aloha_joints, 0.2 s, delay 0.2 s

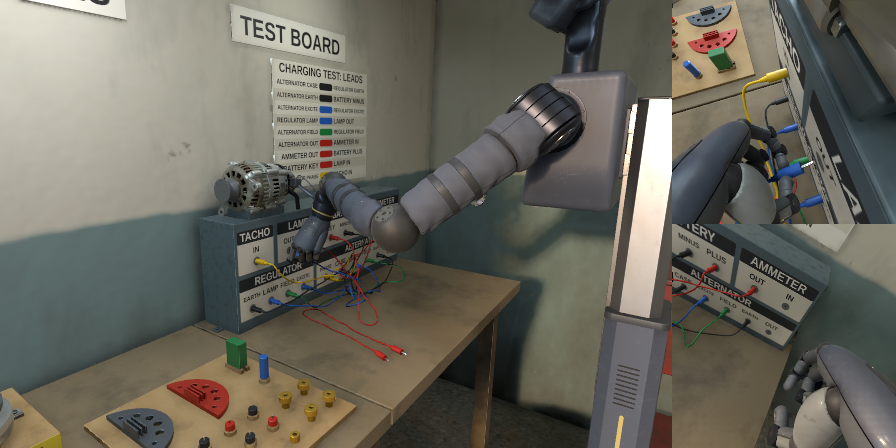R joints 35 99 -59 134 52 -35 62, 397 -331 239, 0 21 -98, 100 0 0, 8, tips 17 30 106, 18 64 108, 6 43 74, -10 40 66, -22 39 60. L joints 43 32 -42 86 27 -95 136, 626 263 154, 41 -36 -84, 8 -90 42, 1, tips 19 -35 106, 22 -57 107, 6 -45 62, -10 -43 55, -23 -42 51. Torso joints 812. Base. Camera -129 1115 496, 59 -78 -21, -80 -60 0
[0.742, 0.555, -0.736, 1.498, 0.478, -1.659, 2.379, 0.01, 0.019, -0.035, 0.106, 0.022, -0.057, 0.107, 0.006, -0.045, 0.062, -0.010, -0.043, 0.055, -0.023, -0.042, 0.051, 0.617, 1.722, -1.032, 2.339, 0.901, -0.615, 1.073, 0.09, 0.017, 0.030, 0.106, 0.018, 0.064, 0.108, 0.006, 0.043, 0.074, -0.010, 0.040, 0.066, -0.022, 0.039, 0.060, 0.812, 0.000, 0.000, 0.000]

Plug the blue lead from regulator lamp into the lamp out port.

[0.755, 0.543, -0.738, 1.475, 0.475, -1.655, 2.372, 0.00, 0.023, -0.047, 0.099, 0.021, -0.045, 0.100, 0.006, -0.046, 0.062, -0.011, -0.043, 0.055, -0.022, -0.042, 0.051, 0.617, 1.722, -1.032, 2.340, 0.900, -0.615, 1.074, 0.09, 0.017, 0.030, 0.106, 0.017, 0.064, 0.107, 0.006, 0.043, 0.073, -0.010, 0.040, 0.066, -0.021, 0.039, 0.059, 0.812, 0.000, 0.000, 0.000]
